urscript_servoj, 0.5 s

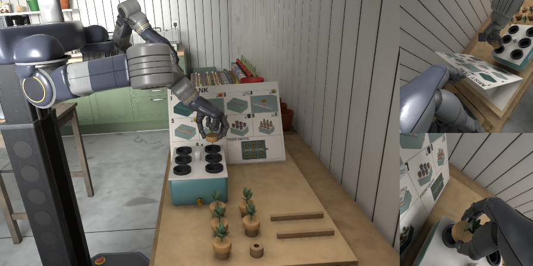R joints 18 98 -103 103 57 -77 98, 483 -19 165, 0 0 -100, 100 -7 0, 37, tips 14 22 124, 24 73 125, 7 73 125, -10 42 56, -22 41 51. L joints 87 94 -36 130 114 -93 29, 300 226 360, 0 0 -100, -92 40 0, 96, tips 15 12 123, 21 -106 124, 4 -106 125, -13 -107 122, -28 -104 102. Torso joints 563. Base. Camera 477 -1002 560, -3 93 -37, 100 1 -6
servoj([0.3079, 1.7067, -1.7954, 1.8015, 0.9895, -1.3516, 1.7034]) # right
rq_move(158) # right
set_thumb([0.014, 0.022, 0.124]) # right
set_index([0.024, 0.073, 0.125]) # right
set_middle([0.007, 0.073, 0.125]) # right
set_ring([-0.010, 0.042, 0.056]) # right
set_little([-0.022, 0.041, 0.051]) # right
servoj([1.5243, 1.6419, -0.6285, 2.2700, 1.9826, -1.6271, 0.5064]) # left
rq_move(0) # left
set_thumb([0.015, 0.012, 0.123]) # left
set_index([0.021, -0.106, 0.124]) # left
set_middle([0.004, -0.106, 0.125]) # left
set_ring([-0.013, -0.107, 0.122]) # left
set_little([-0.028, -0.104, 0.102]) # left
set_torso([0.563])
set_base([0.000, 0.000, 0.0000])

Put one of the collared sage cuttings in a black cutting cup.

servoj([0.2902, 1.6412, -1.8523, 1.7881, 0.9082, -1.3412, 1.7473]) # right
rq_move(198) # right
set_thumb([0.016, 0.033, 0.122]) # right
set_index([0.023, 0.067, 0.124]) # right
set_middle([0.006, 0.067, 0.123]) # right
set_ring([-0.010, 0.043, 0.056]) # right
set_little([-0.022, 0.042, 0.051]) # right
